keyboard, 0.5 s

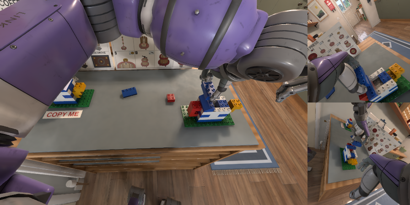R 406 274 184, 0 100 0, -80 0 60, 73, tips 15 3 124, 23 91 125, 6 91 125, -10 40 66. L 180 288 257, 0 100 0, 0 0 -100, 58, tips 15 -10 124, 23 -83 126, 6 -83 125, -10 -42 56. Base. Head 15 55. Camera 435, 0 82 57, 100 0 0

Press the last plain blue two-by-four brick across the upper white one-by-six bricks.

R> x1 L> d29 f6 s17 q1 x15
